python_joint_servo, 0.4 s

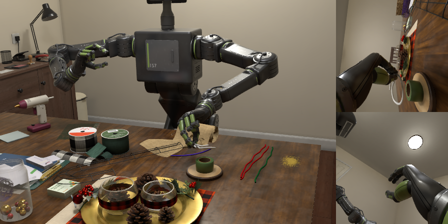R joints 83 59 -99 100 45 67 51, 430 -106 325, 0 100 0, 1 0 100, 29, tips 15 25 124, 24 69 125, 6 69 125, -10 40 66, -22 39 60. L joints 79 60 -98 95 -9 -28 53, 653 328 100, 71 36 -60, -65 66 -38, 0, tips 15 -37 126, 24 -49 125, 7 -50 126, -10 -40 62, -21 -39 57. Torso joints 319. Camera 1802 731 580, -88 -37 -29, -38 93 -3
right.servo_j([1.455, 1.022, -1.725, 1.754, 0.781, 1.170, 0.883])
right.gripper.move(0.029)
right.move_thumb(0.015, 0.025, 0.124)
right.move_index(0.024, 0.069, 0.125)
right.move_middle(0.006, 0.069, 0.125)
right.move_ring(-0.010, 0.040, 0.066)
right.move_little(-0.022, 0.039, 0.060)
left.servo_j([1.372, 1.051, -1.710, 1.652, -0.153, -0.495, 0.928])
left.gripper.move(0.000)
left.move_thumb(0.015, -0.037, 0.126)
left.move_index(0.024, -0.049, 0.125)
left.move_middle(0.007, -0.050, 0.126)
left.move_ring(-0.010, -0.040, 0.062)
left.move_little(-0.021, -0.039, 0.057)
torso.move(0.319)

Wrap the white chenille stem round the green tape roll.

right.move_thumb(0.015, 0.024, 0.124)
right.move_middle(0.006, 0.068, 0.125)
right.move_ring(-0.010, 0.040, 0.065)
right.move_little(-0.021, 0.039, 0.060)
left.servo_j([1.358, 1.055, -1.694, 1.643, -0.164, -0.475, 0.948])
left.move_thumb(0.016, -0.045, 0.124)
left.move_index(0.023, -0.045, 0.123)
left.move_middle(0.006, -0.046, 0.124)
left.move_ring(-0.010, -0.041, 0.062)
